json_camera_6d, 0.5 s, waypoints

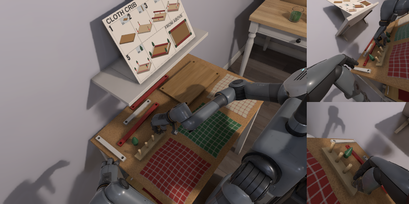R 28 151 1184, 4 62 78, -94 -25 24, 0, tips 17 37 123, 24 53 124, 6 55 124, -13 40 63. L -152 308 947, 5 41 91, 19 89 -41, 96, tips 17 13 122, 29 -106 123, 6 -107 125, -18 -107 121. Base. Camera 1058, -9 -63 -77
{"right": {"position": [0.028, 0.151, 1.184], "rotation": [-0.341, 0.745, -0.573, -0.939, -0.245, 0.241], "gripper": 0.000, "thumb": [0.017, 0.037, 0.123], "index": [0.024, 0.053, 0.124], "middle": [0.006, 0.055, 0.124], "ring": [-0.013, 0.040, 0.063]}, "left": {"position": [-0.152, 0.308, 0.947], "rotation": [0.981, -0.193, 0.030, 0.188, 0.890, -0.415], "gripper": 0.096, "thumb": [0.017, 0.013, 0.122], "index": [0.029, -0.106, 0.123], "middle": [0.006, -0.107, 0.125], "ring": [-0.018, -0.107, 0.121]}, "base": [0.000, 0.000, 0.000]}

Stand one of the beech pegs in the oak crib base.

{"right": {"position": [0.026, 0.133, 1.162], "rotation": [-0.341, 0.745, -0.573, -0.939, -0.245, 0.240], "gripper": 0.000, "thumb": [0.020, 0.059, 0.114], "index": [0.023, 0.041, 0.119], "middle": [0.006, 0.042, 0.117], "ring": [-0.013, 0.041, 0.058]}, "left": {"position": [-0.152, 0.308, 0.947], "rotation": [0.981, -0.193, 0.031, 0.188, 0.890, -0.415], "gripper": 0.096, "thumb": [0.017, 0.013, 0.122], "index": [0.029, -0.106, 0.123], "middle": [0.006, -0.107, 0.125], "ring": [-0.018, -0.107, 0.121]}, "base": [0.000, 0.000, -0.001]}
